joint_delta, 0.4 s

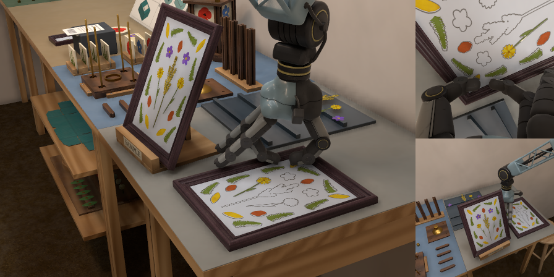R joints 41 66 46 95 -58 50 -125, 731 -108 9, -7 3 -100, -91 40 8, 16, tips 0 -21 157, 30 123 159, 0 19 160, -30 123 159. Torso joints 618. Camera 252 -1013 560, 30 85 -44, 93 -36 -4

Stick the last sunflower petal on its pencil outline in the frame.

R480499507459531526519512t500493502i500502498m500506501r500502498
